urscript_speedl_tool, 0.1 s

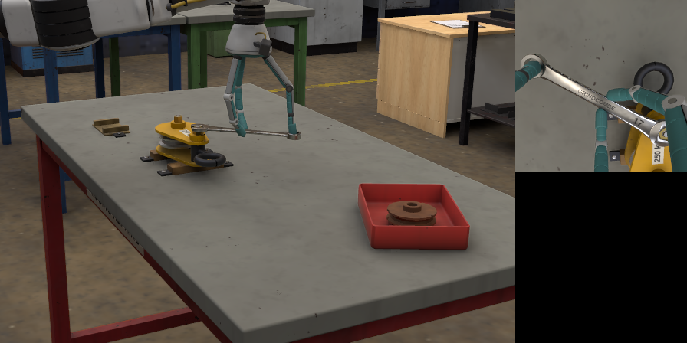R -16 427 1556, -1 100 -2, -99 -1 14, 65, tips 0 -86 200, 14 7 199, -12 7 199. Base. Camera 516, 0 31 95, 100 -1 0

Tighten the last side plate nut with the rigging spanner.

speedl(in_tool([0.062, -0.007, 0.004, 0.01, -0.04, 0.71]), a=5)
rq_move(183)
set_thumb([0.000, 0.000, 0.000])
set_index([0.000, 0.000, 0.000])
set_middle([0.000, 0.000, 0.000])
set_base([0.000, 0.000, 0.00])
